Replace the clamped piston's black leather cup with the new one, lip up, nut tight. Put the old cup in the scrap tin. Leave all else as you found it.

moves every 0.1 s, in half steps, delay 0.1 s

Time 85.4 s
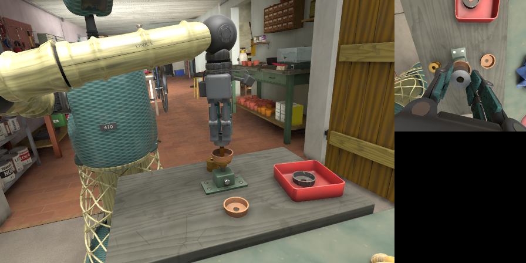C519 R513550393500600500480500402039e399507358

R500538500
R502528501
R500514500
R499506502
hold
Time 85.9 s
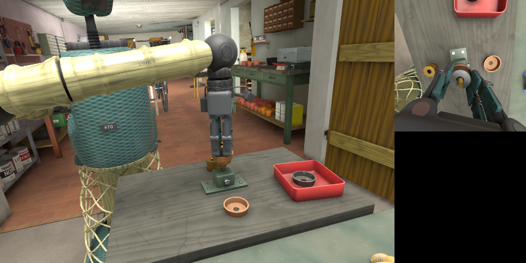C519 R513559393500600500480500402039e398511357

R500502500
hold
R500502500500500500519
hold
hold
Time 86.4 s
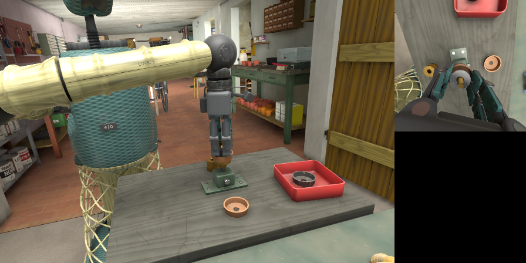C519 R512559393500600500480500402051e398511357

hold
R500498500
R500486500e500500500
R501472496500500500516e503492503
R503454481e497480503
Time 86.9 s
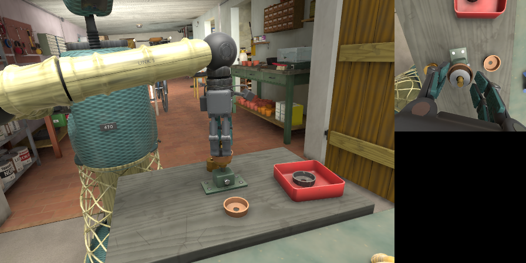C519 R512558393500600500480500402058e398512357

R506442463e495472503
R509452437e496480502
R512476421e497492500
R512512418500502500500e495512496
R510544427e495526493
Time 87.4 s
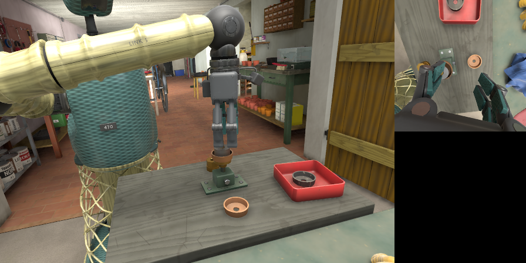C519 R515548378500600500480500402074e398507357

R509572444e494538492
R505590460e497546492
R504596477e497552492
R502592486498502499500e498546493
R500572494e497538495
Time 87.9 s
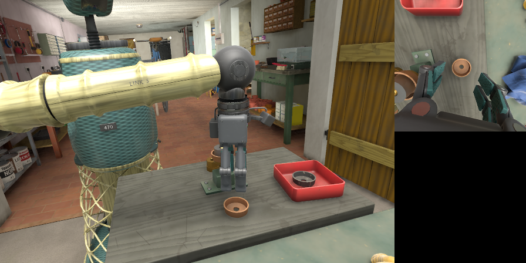C519 R517569366500600500479500402074e397518355

R501550498e497526497
R502528501e498518499
R500514500e503508500
hold
R499500502
